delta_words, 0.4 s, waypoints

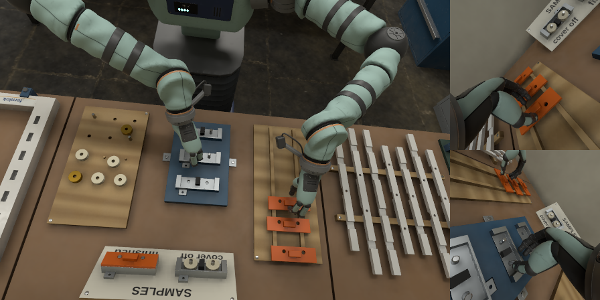R -18 626 289, -2 100 7, 34 7 -94, 20, tips 13 23 105, 20 55 106, 6 56 105. L 238 627 171, -1 100 0, 2 0 100, 26, tips 12 -20 104, 20 -58 105, 5 -59 106. Camera 677, 10 90 43, 99 -11 0

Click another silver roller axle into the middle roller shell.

R right 2 down 13 near 9 tipaway 0 open 1t500501500i500500500m500500500 L left 1 open 1t500500500i500500500m500500500
